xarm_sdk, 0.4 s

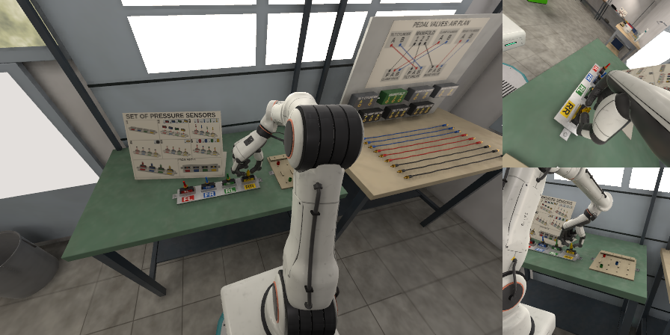R 551 -17 916, 0 0 -100, -8 100 0, 7, tips 25 46 155, 25 87 157, 9 61 105, -14 57 94, -30 55 85. Base. Camera 20 132 1492, 68 -21 -70, -30 -95 0
arm.set_servo_cartesian([550.9, -17.4, 915.8, -179.9, 0.0, -175.7])
arm.set_gripper_position(41)
arm.move_thumb(24.7, 46.4, 154.6)
arm.move_index(25.0, 87.3, 156.7)
arm.move_middle(8.5, 61.3, 105.0)
arm.move_ring(-13.6, 57.0, 93.8)
arm.move_little(-29.9, 55.4, 84.6)
base.move(0.0, 0.0, 0.0)

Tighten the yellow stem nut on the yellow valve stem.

arm.set_servo_cartesian([551.9, -17.6, 916.2, -179.9, 0.0, -170.8])
arm.set_gripper_position(14)
arm.move_thumb(24.2, 50.4, 154.6)
arm.move_index(25.5, 83.3, 156.7)
arm.move_middle(8.4, 61.5, 105.3)
arm.move_ring(-13.7, 56.7, 93.2)
arm.move_little(-30.0, 55.8, 84.1)
base.move(0.0, 0.1, 0.0)
